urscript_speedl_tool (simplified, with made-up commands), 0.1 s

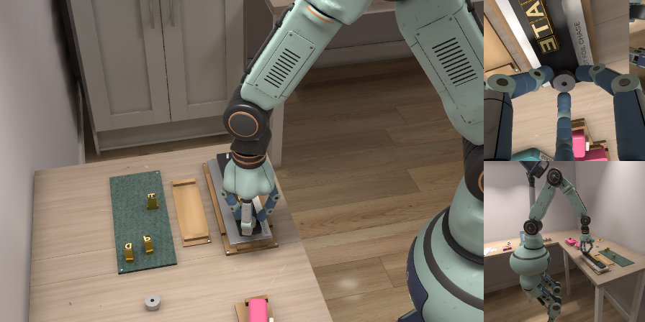R 11 862 834, 1 100 0, 81 -1 -59, 32, tips 0 -24 147, 21 11 147, -21 12 146. Base. Camera 922, 0 65 76, 100 0 0

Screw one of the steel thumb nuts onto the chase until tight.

speedl(in_tool([0.000, 0.000, 0.000, 0.00, 0.00, -0.23]), a=5)
rq_move(199)
set_thumb([0.000, 0.000, 0.000])
set_index([0.000, 0.000, 0.000])
set_middle([0.000, 0.000, 0.000])
set_base([0.000, 0.000, 0.00])
